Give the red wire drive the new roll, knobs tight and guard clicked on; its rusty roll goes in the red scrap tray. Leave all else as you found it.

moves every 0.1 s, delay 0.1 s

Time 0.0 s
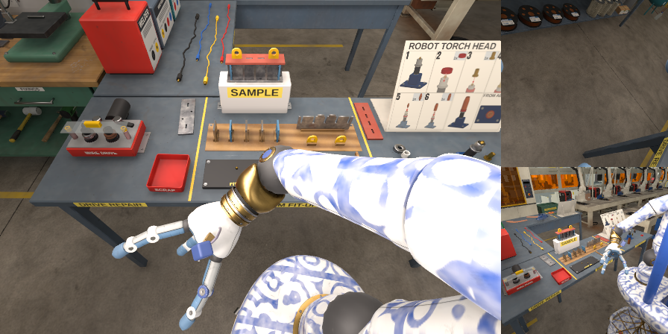C554 R464604278427549453445497583142t500418647i571541647m429541647e546527251

hold
R500499500t500506500i495497500m505497500
R500497500t500512500i490494500m510494500
Rt500511500i490494500m510494500
Rt500509499i491495499m509495499
Rt500506500i491495500m509495500
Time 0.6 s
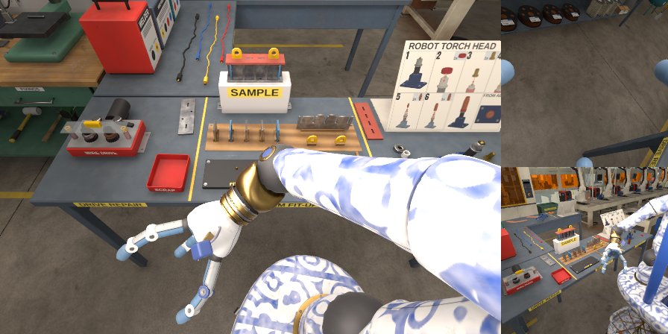C554 R464603278427549453445497583123t500430647i560535647m440535647e547527251

Rt500505500i490495500m510495500
Rt500506500i490494500m510494500
Rt500507500i490494500m510494500
Rt500508500i490494500m510494500
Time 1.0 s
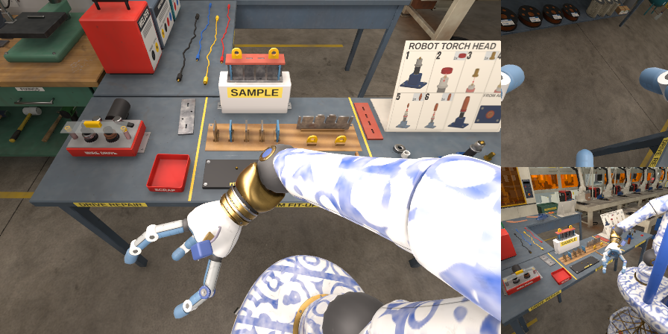C554 R464603278427549453445497583103t500437647i550529647m450529647e547527251

Rt500508500i490494500m510494500 B500502500
Rt500508500i490494500m510494500 B500507500
Rt500508500i490494500m510494500 B500513500
Rt500508500i489494500m511494500 B499519500
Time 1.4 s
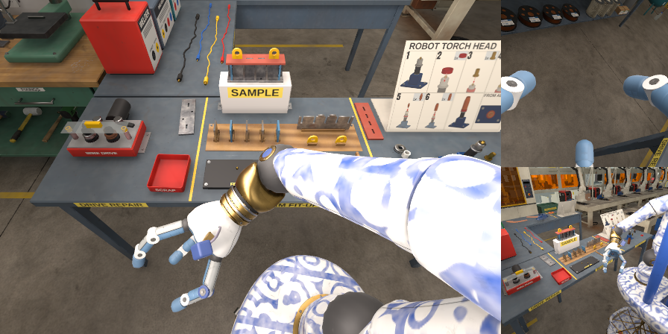C554 R464603278427548453445497583075t500448647i537521647m463521647e545527251

Rt500511500i490494500m510494500 B499524500
Rt500512500i495497500m505497500 B499529500
Rt500512500i496498500m504498500 B500533500
Rt500509500i499499500m501499500 B499537499
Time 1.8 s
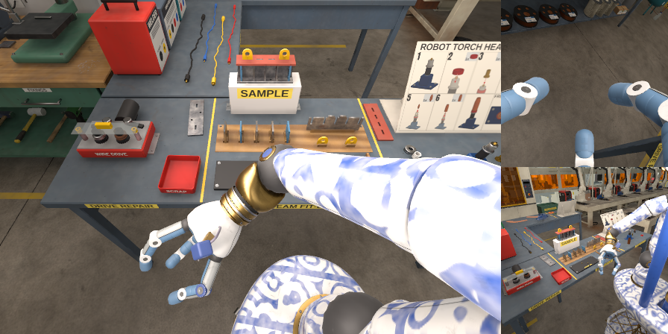C554 R464603278427548453445497583052t500459647i527516647m473516647e546527251

Rt500510497i485491494m515491494 B499541499
Rt500502500i499500500m501500500 B499544500
Rt500503499i497499499m503499499 B499547500
Rt500500501i506504502m494504502 B499549500
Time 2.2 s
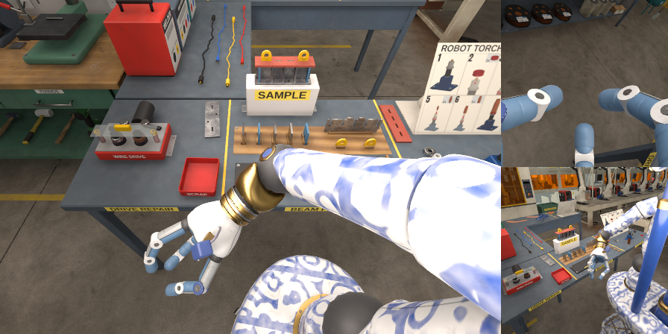C554 R464603278427549453445497583032t500471645i519511644m481511644e547527251

Rt500501501 B499550499
B499551500
B499551500
B499551500
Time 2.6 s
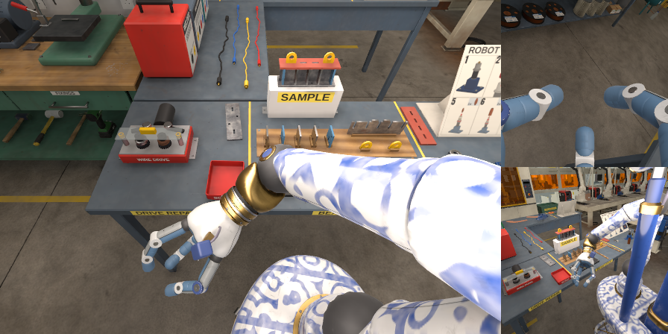C554 R464603278427549453445497583041t500471647i524514646m476514646e546527251

B499549499
B499547499
B499545500
B499542500
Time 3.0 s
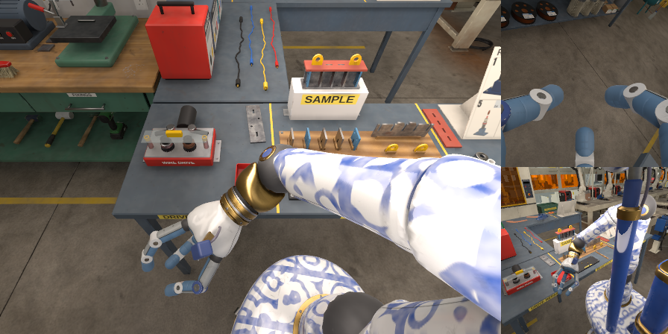C554 R464603278427549453445497583041t500471647i525515646m475515646e544527251

B499539500
B499535500
B499530500
B499525500
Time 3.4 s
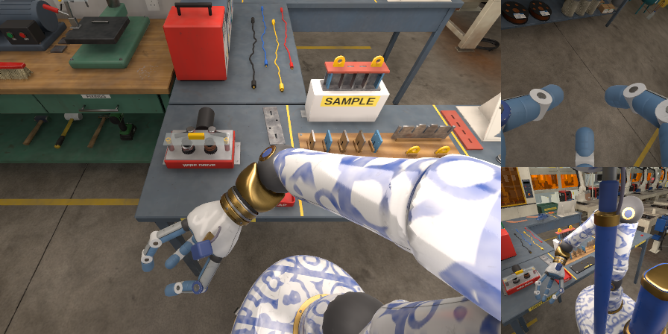C554 R465603278427549453445497583041t500471647i525515646m475515646e547527251

B499520500
B500514500
B500509499
hold
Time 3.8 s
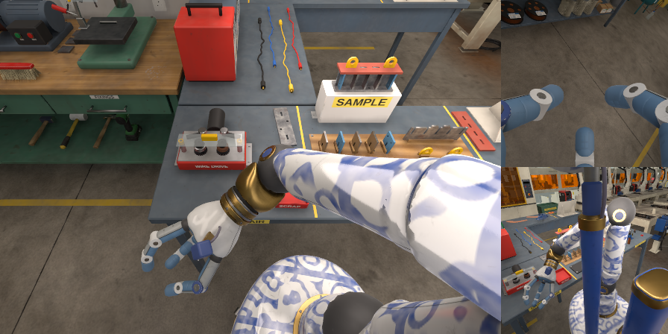C554 R465603278427549453444497583041t500471647i525515646m475515646e547527251

hold
hold
hold
hold
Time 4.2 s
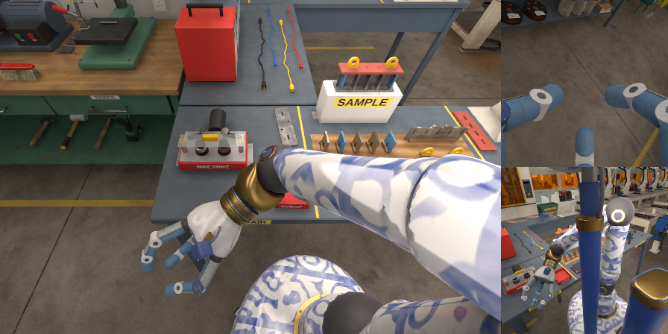C554 R464603278427549453445497583041t500471647i525515646m475515646e546527251

hold
R500500503500500499500
R498500508500499497500
R496500516500499494500
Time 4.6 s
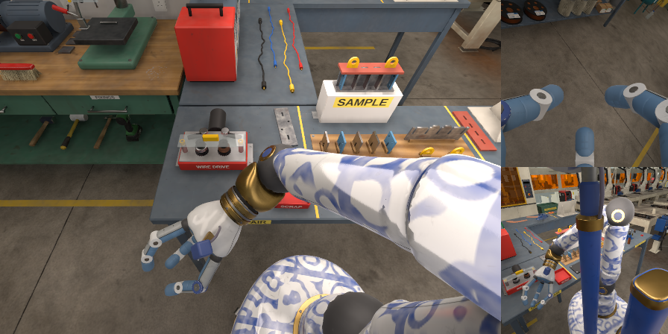C554 R464603278427549453445498583041t500471647i525515646m475515646e546527251

R495500525500499491500
R494501534501499488500
R493504543501499485500
R493506552502500482500
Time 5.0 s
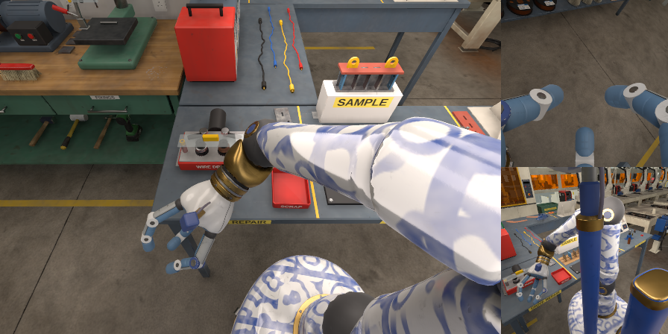C554 R462604290436560451443506582041t500471647i525515646m475515646e538527263

R495509560504502480500
R496511567506505479500
R498513573507507478500
R500515577508509477500
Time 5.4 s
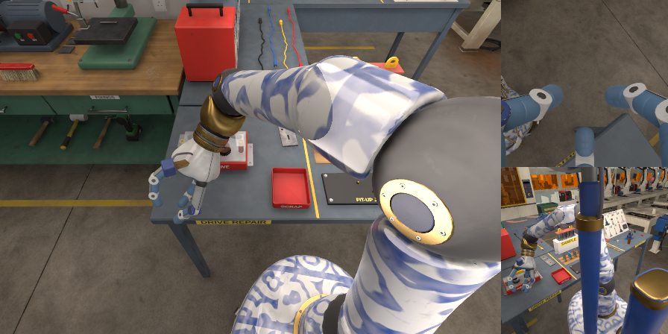C554 R461608317455578457450517585041t500471647i525515646m475515646e526531281

R502516579510511477500e474523545
R504516578512513478500e478525542
R507515575513515481500e480527538
R508513569513515483500e482527533
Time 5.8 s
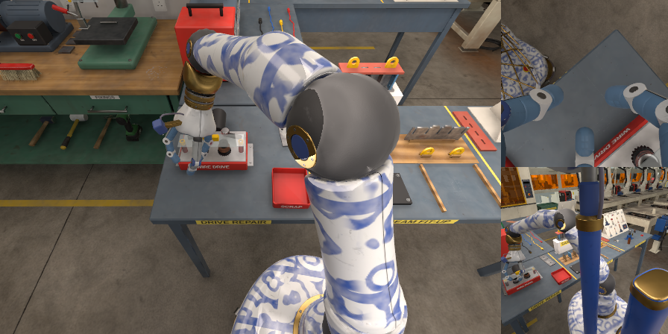C554 R462615346476593472467520592041t500471647i525515646m475515646e518539296

R508511562513514485500e485526529
R508509553512513488500e488523524
R508507542510511491500e490520518
R507505531509509493500e493515512
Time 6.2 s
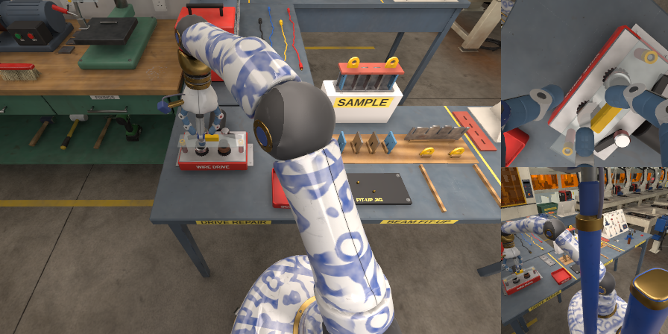C554 R466620373493599491490508599041t500471647i525515646m475515646e512551309

R504503520506506496500
R502500509503503498500
hold
R500499500
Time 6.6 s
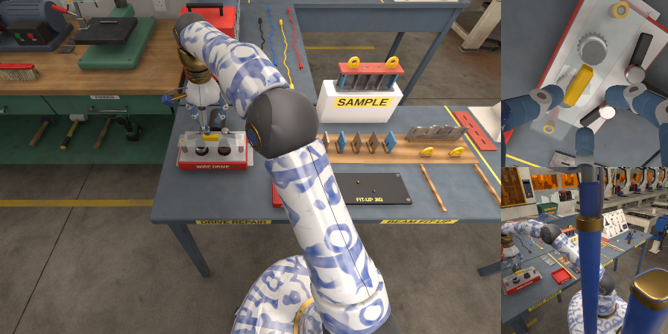C554 R468621383500600499500501600041t500471647i525515646m475515646e509556313

hold
R500500500
R500504499
R500512498
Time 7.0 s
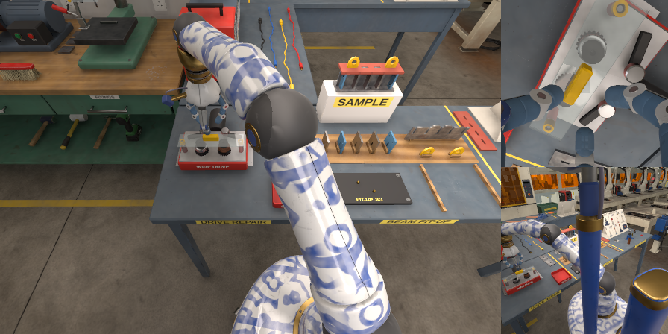C554 R468621383500600500500500600041t500471647i525515646m475515646e509556313

R500518498501500500500
R500520498
R501518498
R501516499
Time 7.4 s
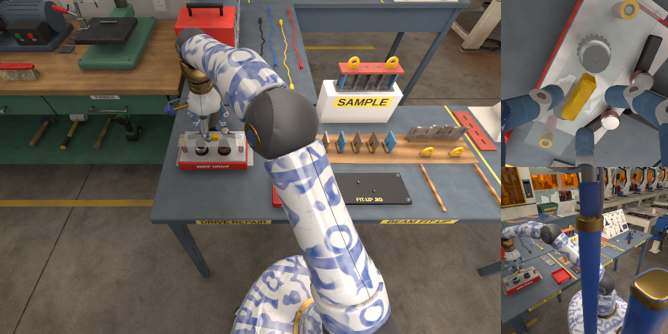C554 R468630382500600500500500600041t500471647i525515646m475515646e509555313

R500511500
hold
hold
hold
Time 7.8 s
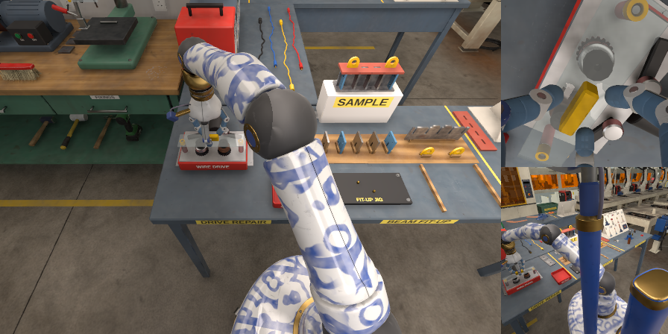C554 R468633382500600500500500600041t500471647i525515646m475515646e509556313

hold
Rt500503499i498499500m502499500
Rt500506499i497498500m504498500
Rt500505500i496498500
Rt500504500i496498500m504498500
Rt500504500i496498500m504497500
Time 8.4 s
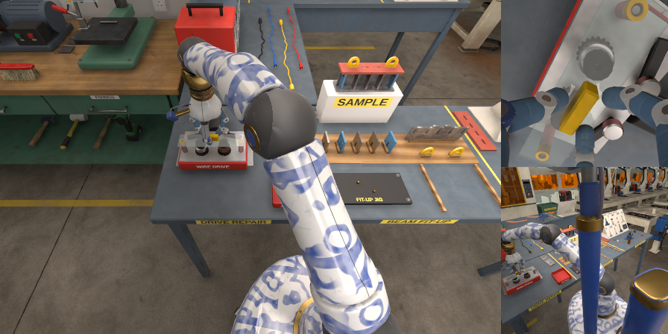C554 R468632382500600500500500600033t500476646i522513646m479513646e509556313

Rt500504500i496498500
Rt500504500i496497500m504497500
Rt500504500i496497500m504498500
Rt500502500i496497500m504498500
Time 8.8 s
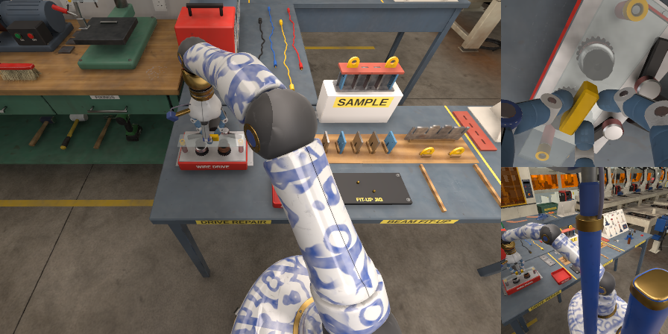C554 R468632382500600500500500600022t500481647i516510646m483510646e509556313

Rt500499500i496498500m504498500
Ri496497500m504497500
Ri501500500m504497500
Rm505497500
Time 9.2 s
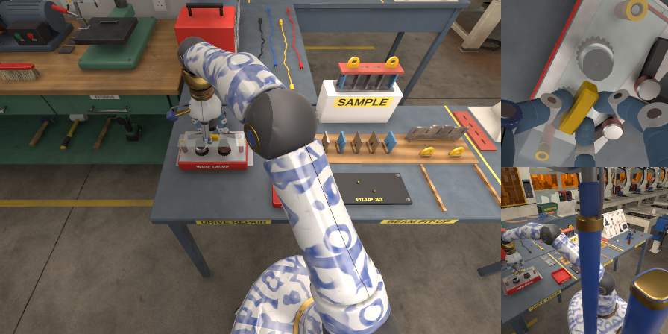C554 R468632382500600501500499600018t500480647i514508647m487508647e509556313

Rt500509496i489493494m510494494
Rt500525486i469482477m529482476
R500500499t500538473i458475456m540475454
Rt500540468i462475454m537475452
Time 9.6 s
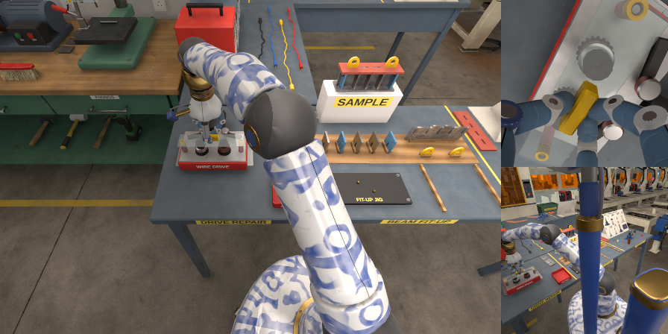C554 R468633382500600500500500600006t500483645i505507643m495507643e509556313

R500498499i464475455m536475453
R500496500i463475453m537475452
R500495500t500538470
R500493500
R500490500
R501490499
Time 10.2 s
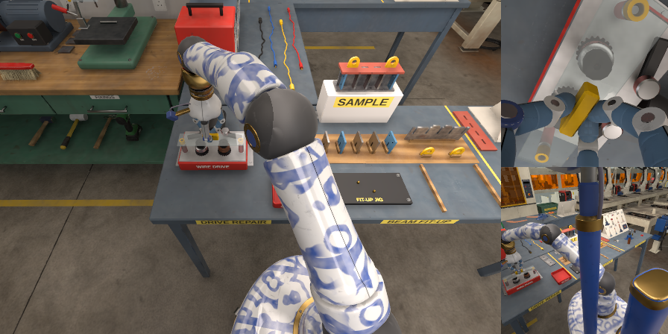C554 R468631382500600501500499600006t500484645i505507643m495507643e509556313

R500494500
R500492500
R500489500500499500500
R501488500
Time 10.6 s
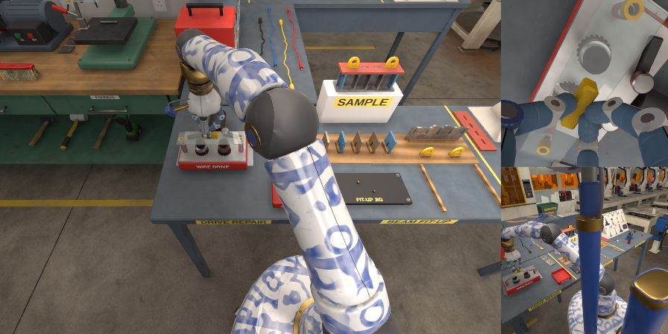C554 R468627382500600501499499600004t500488642i504508643m495508644e509555312

R501492500t500531476i465474454m536474453
Rt500528480i467474459m534475458
Rt500525484i469476465m531476464
Rt500522487i472478471m529478470
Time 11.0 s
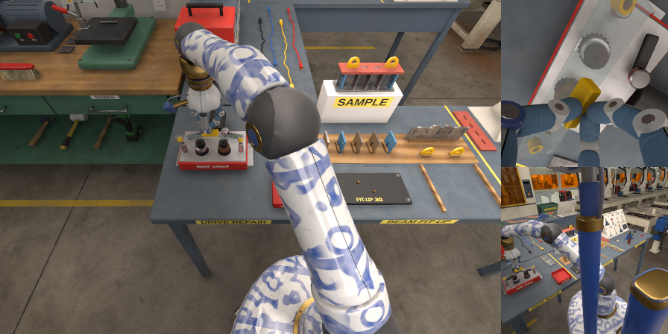C554 R468625382500600501499499600004t500489641i504509644m495508644e510555312

R499498499501500500500t500519490i475480476m525480475
R498492495507500500500t500516492i479482481m522482480
R497486487515500500500t500512494i483484485m517485485
R494488469523501499500t500509496i487487489m513487489
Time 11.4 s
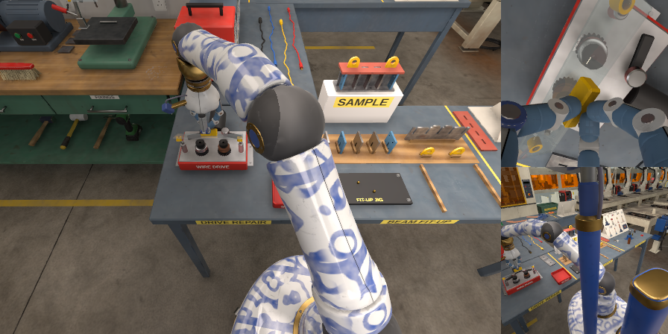C554 R468622380500599511499489599005t500488643i505508644m495508645e511548305

R489495452529501499500t500505498i492490493m508490493
R487499442533500499500t500501501i497493497m503493497
R486502441531499500500t500499501i500495498m500495498
R486511446519499501500i500496499
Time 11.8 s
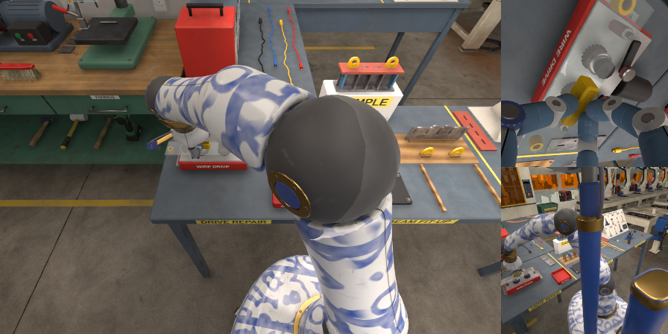C554 R464621363501587549499451587006t500484645i506507644m494507645e514535283

R488522456507499500500
R493535474
R497544489t500506498i497496498m504496498
R500543497i496495497m505495497
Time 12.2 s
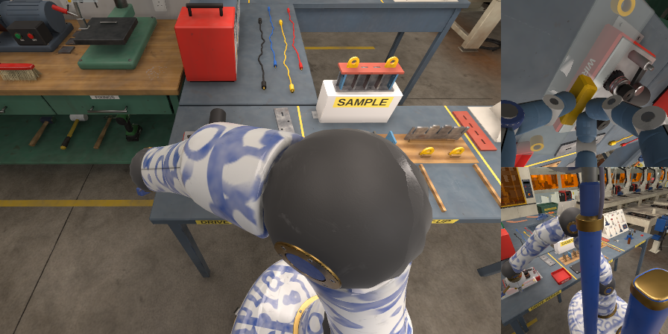C554 R459632348500581559498441581008t500483646i507506644m493506644e513533272

R501535499
R501525499t500507497i495495496
R501519500
R500510500
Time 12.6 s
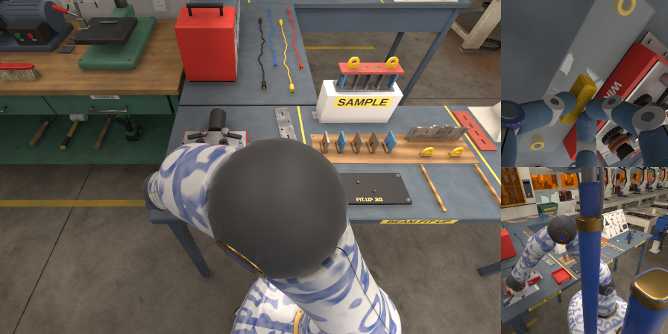C554 R459647347500581558498442581007t500483646i507506644m493506645e502538274

R500503500
hold
hold
R500504502495500500500
R500508504491500500500
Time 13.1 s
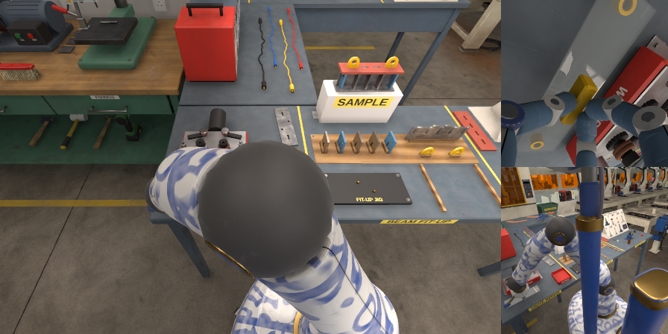C554 R459648347500582558498442582007t500483646i507506644m493506645e502538275

R501509506489500500500
R500507504491500500500
R500504502494500501500
Rt500504498i497495497m504495497
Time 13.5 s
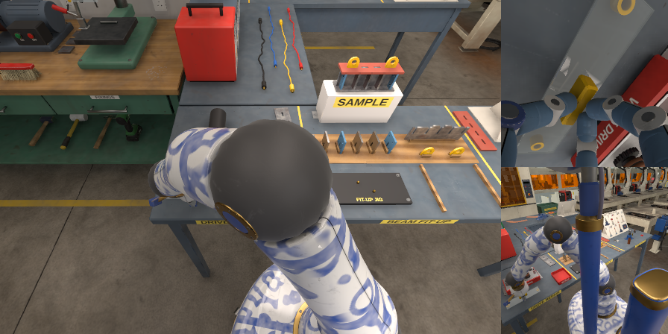C554 R459651349500588547499453588007t500484645i507507644m493507645e503539281

R500502500t500502499i498495498m502495498
hold
R500500500
hold
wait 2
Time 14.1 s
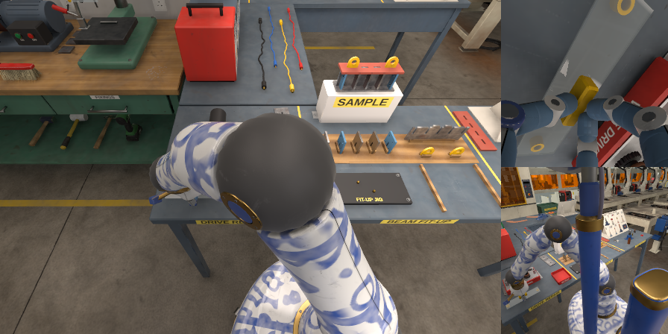C554 R459651349500589545499455589007t500484645i507507644m493507645e504539283

R500500500
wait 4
Rt500501500i500497499m500497499
Rt500495501i508501501m492501501
Rt500490502i515505502m485506502
Rt500489501i516507502m484507502
Rm487506501
Rm494503500
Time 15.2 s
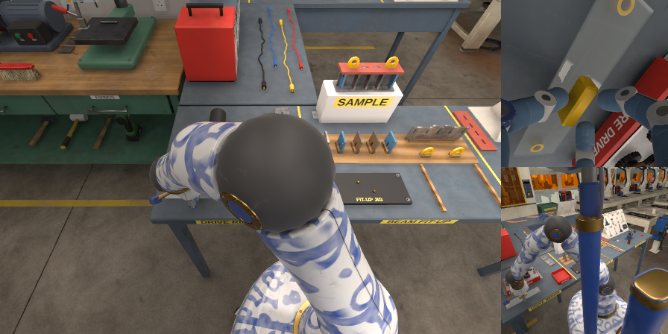C554 R459652349500589545499455589033t500474646i521512646m480512646e504539283

hold
hold
R500494500498500500500
R501486501494500500500
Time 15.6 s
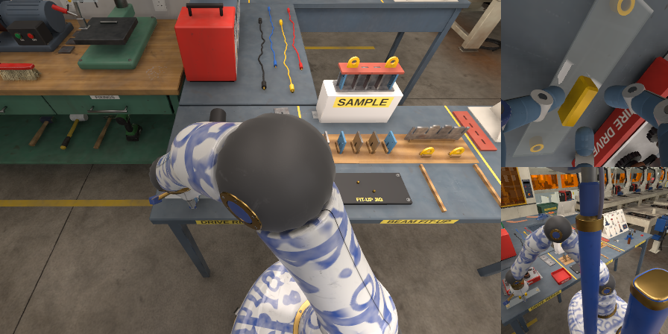C554 R459651349500590544499456590039t500472646i524514647m476514646e505539283

R501478502490508501500
R500473502487519501500
R499468502485531503500
R499463503484542506500
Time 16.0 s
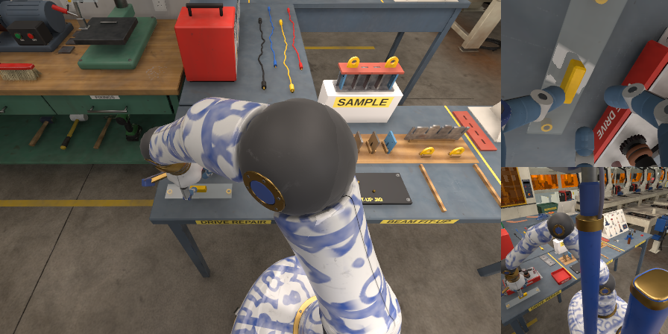C554 R460640349506596527523472593040t500472646i524514647m476514646e509538287

R503464506483548509500
R506470512484550511500
R511479520489551510500
R516488527495552506500
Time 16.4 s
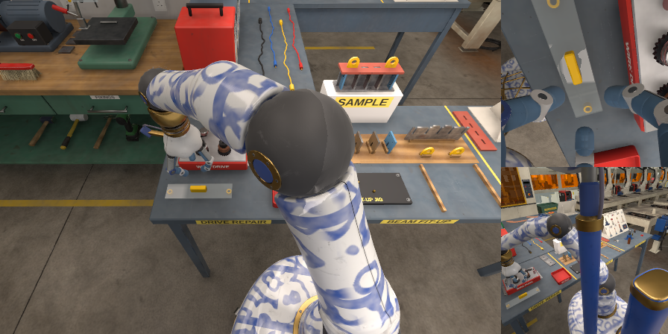C554 R462627353502600502582497557040t500472646i524514647m476514646e510540292

R519494533499553503500
R521498537500553501500
R522500539500552500500
R522500539500552499500
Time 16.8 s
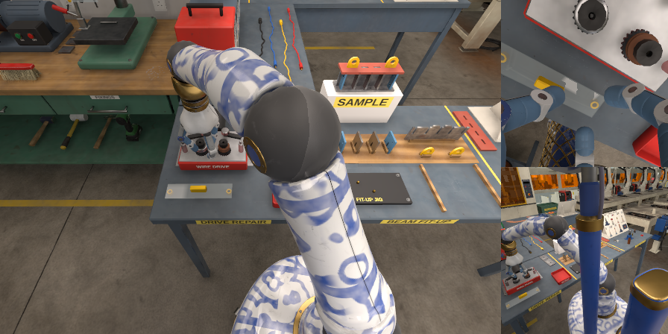C554 R469626366500600500600500492040t500472646i524514647m476514646e509543297

R520504535500553500500
R517510529501553500500
R512518519501548499500
R505524508500541499500e486512504
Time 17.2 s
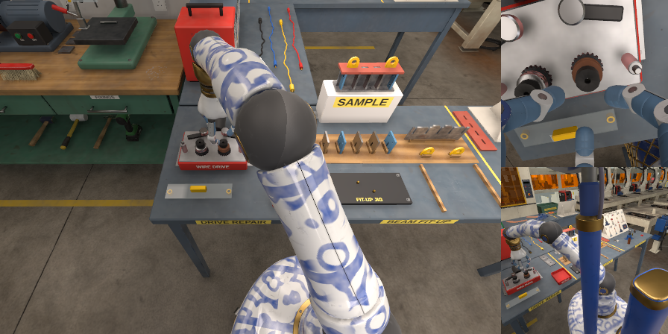C554 R477628380500600500566500425040t500472646i524514647m476514646e506550305

R501524502501529500500e480511497
R500520500501516500500e481509495
R500512500501506500500e488506497
hold
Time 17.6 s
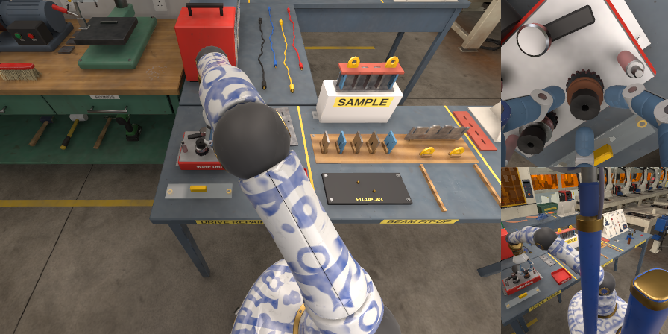C554 R477638381500600500535500406040t500472646i524514647m476514646e499556305

hold
hold
hold
Rt500502500i497498500m502499500
R500500500500499500500t500508500i492495500m507496500
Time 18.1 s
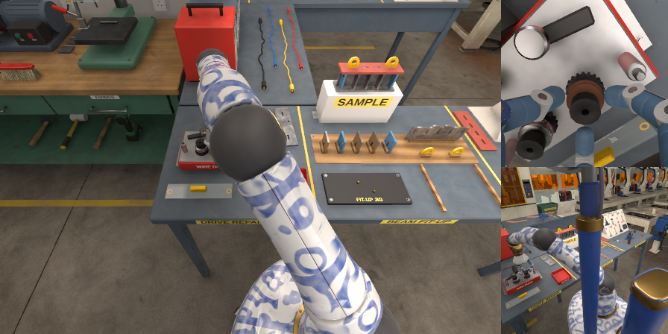C554 R477638381500600500535500406039t500472646i524514647m476514646e498556305

R500500500500498500500t500501500i497498499m502498499
R500500500500498500500t500508497i489493495m511493495
R500500500500497500500t500503500i497498500m503498500
R500500500500495500500i502501501
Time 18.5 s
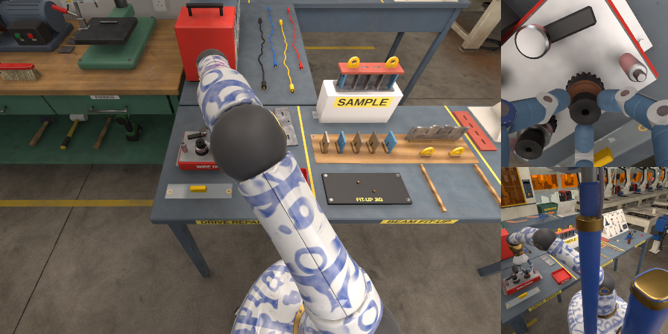C554 R477639381500600500538500408024t500480645i518510646m482510645e498556305

R500499500500490500500t500497501i500500501m499501501
R500500500500483500500t500506497i489494494m509495495
R500500500500473500500t500514493i479488488m519489489
R500499500500463500500t500518491i475485484m523487486
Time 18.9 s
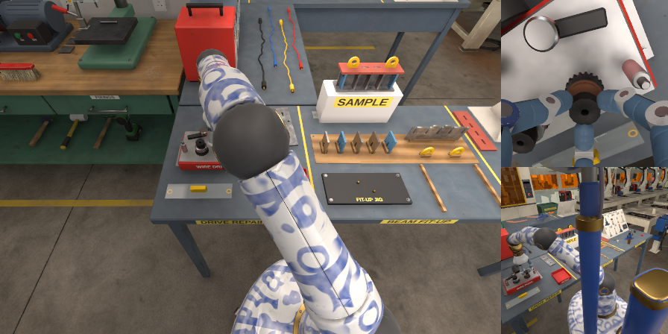C554 R477639381501600500555500416022t500481645i517511646m483509645e499555306

R500499500500453500500t500513493i481487488m518491489
R500499500500447500500t500515492i479486486m521490487
R499499500500444500500t500516492i478485485m522489486
R500499500500444500500
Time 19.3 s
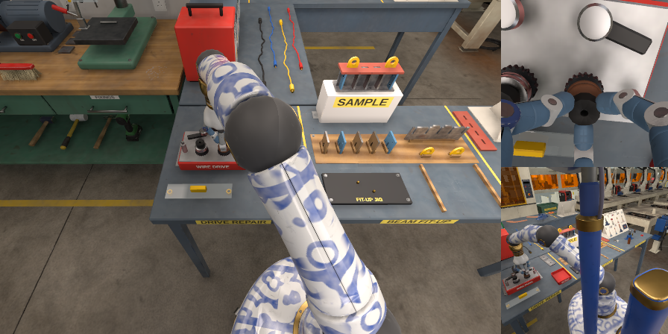C554 R477639381501600500598499481020t500482644i515511645m484509644e504554308

R500499500500444500500
R500499500500444500500
R500499500500444500500
R500499500499444500500
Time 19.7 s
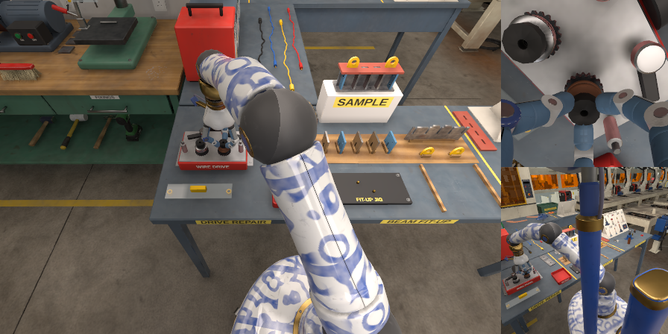C554 R477639381500600501586499550020t500482645i515511645m484508644e508553309

R500499500499444500500
R500499499500445500500
R500499499500445500500i479484486
R500499500500444500500
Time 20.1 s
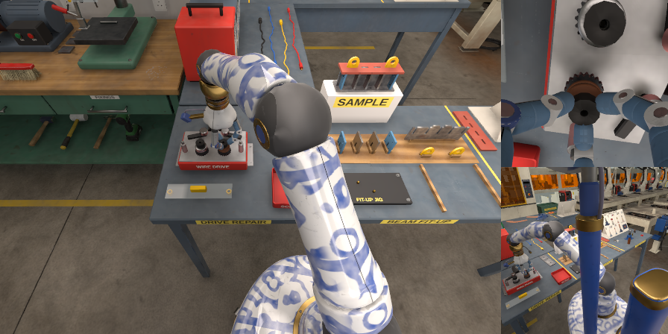C554 R477639381500600501513499599020t500482645i515511645m484508644e513552312

R500499500500444500500
R500499499500444500500
R500500499499444500500
R500500500499444500500
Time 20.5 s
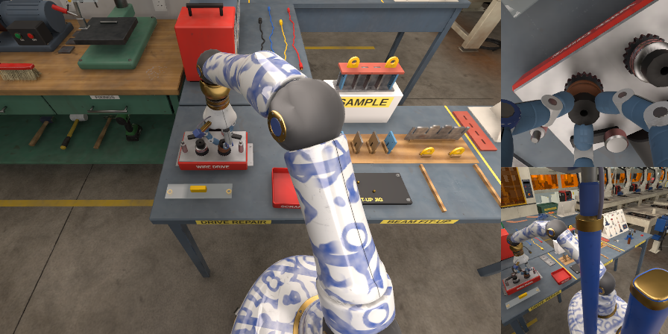C554 R477639381500600500444500583020t500482645i516510645m484508644e517552313

R500499500500444500500
R500500500500444500500
R500500499500444500500
R500500500500444500500
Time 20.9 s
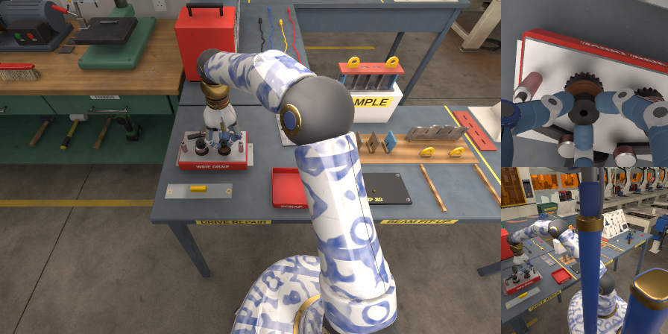C554 R477639381500600500401500515020t500481645i516510645m484508644e521554316

R500500500500444500500
R500500500500444500500m522490487
R500500500500444501500
R500500500500444501500
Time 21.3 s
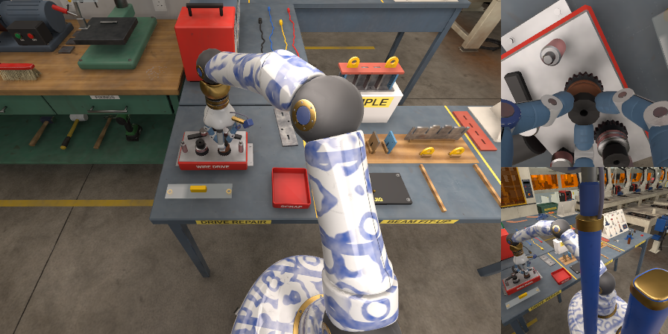C554 R477639381500600499428500431020t500481645i516510645m485509644e526555320

R500500500500444500500
R500500500500444500500
R500500500500444500500
R500500500500444501500
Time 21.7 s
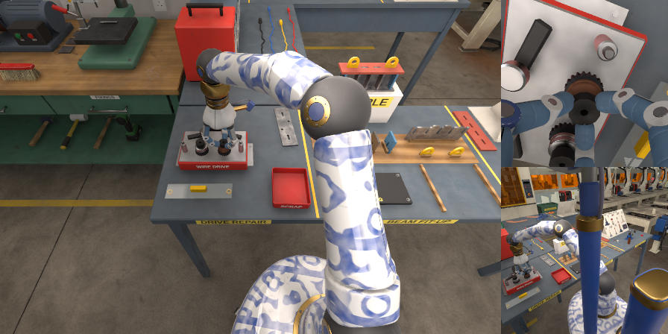C554 R477638381501600500502500400020t500482645i516510645m485509644e530558322

R500500500500445501500
R500500500500448500500
R499500500501467500500
R499500500500488500500i478485485m520488488
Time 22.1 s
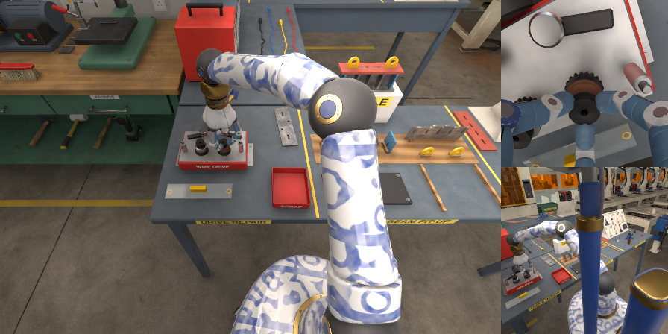C554 R477638381501600500563499422020t500482645i516510645m485509644e533559324

R500500500500498501500
hold
hold
R499500500500501500500t500513494i483488490m516491491
